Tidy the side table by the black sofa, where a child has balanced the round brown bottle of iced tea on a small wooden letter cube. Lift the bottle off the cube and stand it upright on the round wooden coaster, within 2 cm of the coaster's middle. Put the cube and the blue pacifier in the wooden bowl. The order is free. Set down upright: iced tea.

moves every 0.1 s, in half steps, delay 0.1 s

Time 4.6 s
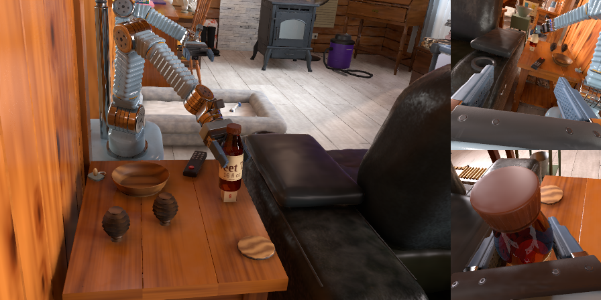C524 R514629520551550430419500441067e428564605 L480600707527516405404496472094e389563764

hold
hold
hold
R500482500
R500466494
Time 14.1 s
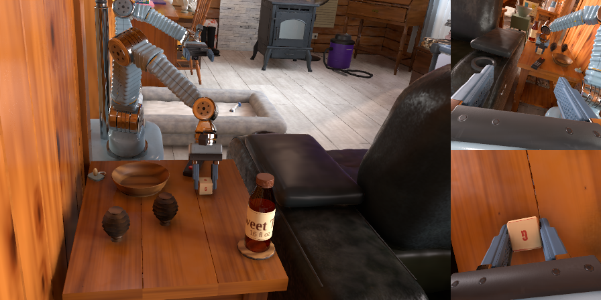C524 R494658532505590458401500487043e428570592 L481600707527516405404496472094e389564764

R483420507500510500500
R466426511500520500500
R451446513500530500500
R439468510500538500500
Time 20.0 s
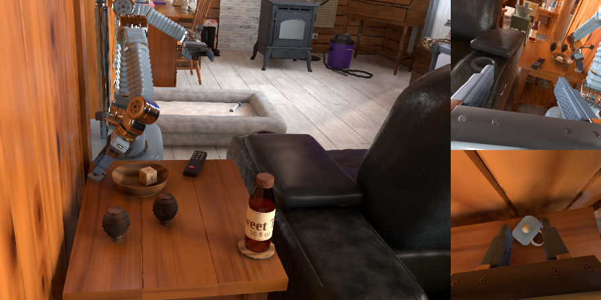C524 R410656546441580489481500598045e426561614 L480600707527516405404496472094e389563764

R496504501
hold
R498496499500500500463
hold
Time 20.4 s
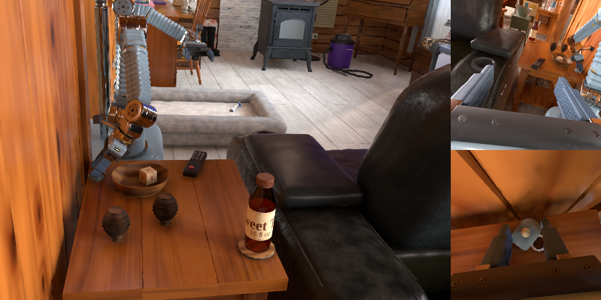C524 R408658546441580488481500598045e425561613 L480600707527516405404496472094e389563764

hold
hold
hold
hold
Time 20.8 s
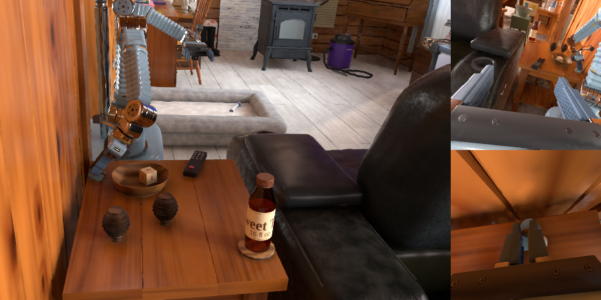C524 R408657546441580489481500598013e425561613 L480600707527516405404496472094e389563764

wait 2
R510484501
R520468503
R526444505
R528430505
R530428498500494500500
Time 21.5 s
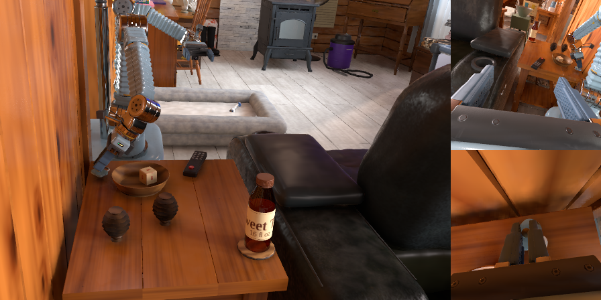C524 R412652546441580488480500598013e426560616 L480600707527516405404496472094e389563764

R536442487500486500500
R543462475500476500500
R551476469500468500500
R555490464500462500500
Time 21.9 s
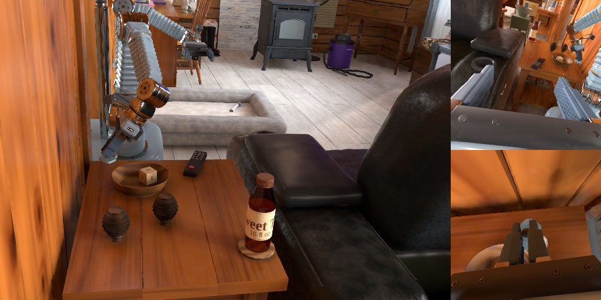C524 R419641545442580483472500596013e425559621 L480600707527515405404496472094e389563764

R556496462500462500500
R556502460501462498500e505502487
R556506462499462497500
R549510469498468499500
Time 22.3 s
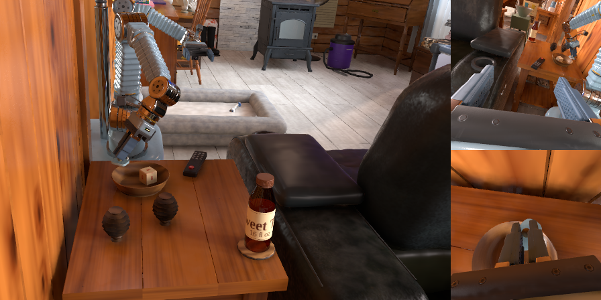C524 R430640537448580470449499586013e425560618 L480600707527516405404496472094e389563764

R541516474498474499500
R529520483500484500500
R519524490501490498500
R508516496
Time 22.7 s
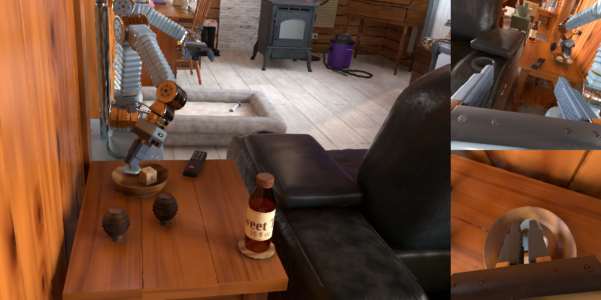C524 R439643532454580461434500575013e425561614 L480600707527516405404496472094e390563764

hold
hold
hold
R500508500
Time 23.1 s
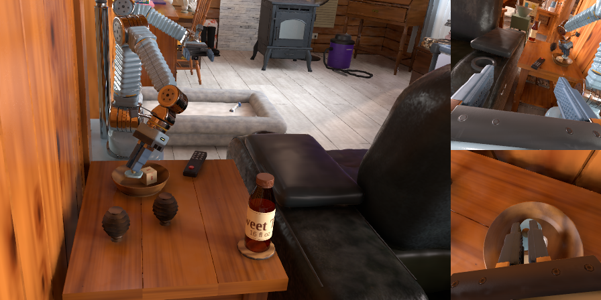C524 R440646531455580460433500574013e425561612 L480600707527516405404496472094e390563764

R500522500
R500534500
R497536501
R497532501
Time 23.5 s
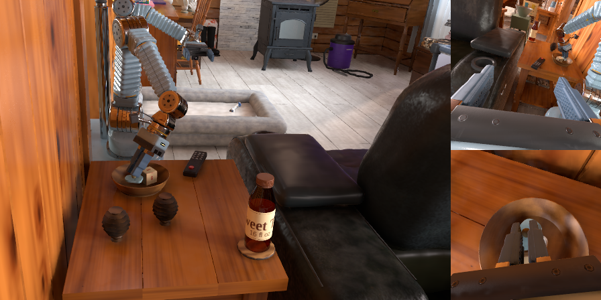C524 R440651531455580460433500574013e426562610 L480600707527516405404496472094e390563764

R500524500500500500522
R500514500
hold
hold
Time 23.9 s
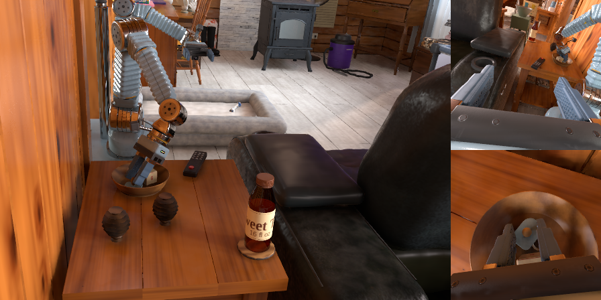C524 R440656531455580460433499574035e426563606 L480600707527516405404496472094e390563764

R499494502
R501482503
R502464505500500500503
R506440508
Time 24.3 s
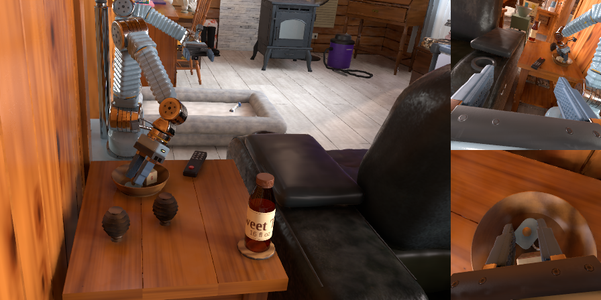C524 R440654531455580460433499574037e426563607 L480600707527516405404496472094e390563764

R507424509500500500521
R506408506
R504400506500500500532e499490546
R502404505e501492540
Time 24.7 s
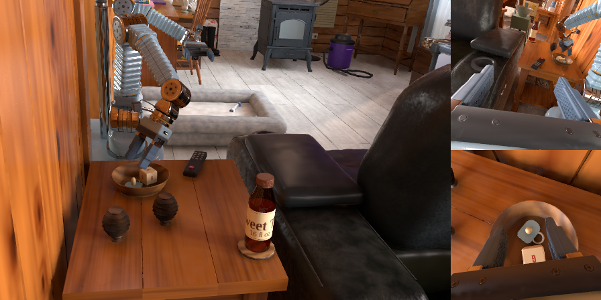C524 R442639533455580460433499574066e425560614 L480600707527516405404496472094e390563764

R499416502500502500521
R498438499
R498458499
R497476501
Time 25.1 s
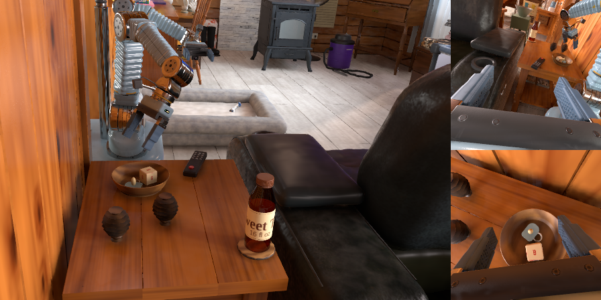C524 R442625533455580460433500575094e425559620 L480600707527515405404496472094e390563764

hold
hold
hold
hold
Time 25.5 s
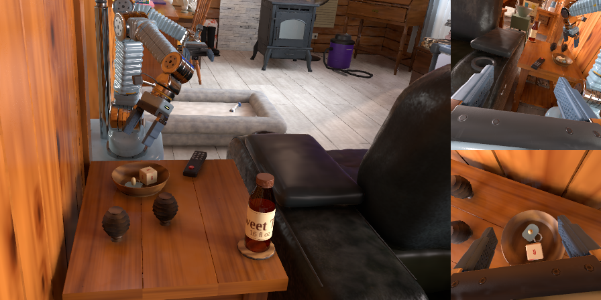C524 R442623533455580460433500575094e424559621 L480600707527516405404496472094e389563764

R498498499
hold
R498498499
hold
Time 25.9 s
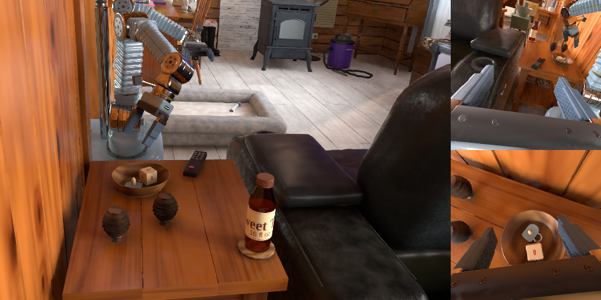C524 R442623533455580460433499575094e424559621 L480600707527516405404496472094e389563764

hold
hold
hold
hold
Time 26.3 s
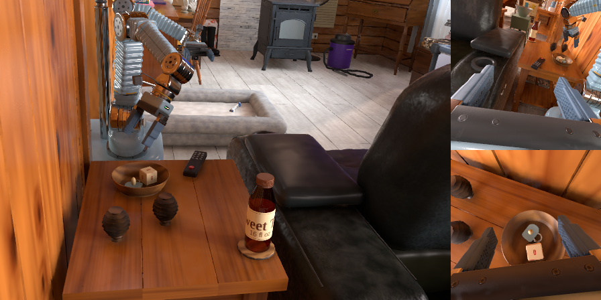C524 R442623533455580460433500575094e424559621 L480600707527516405404496472094e389563764

done
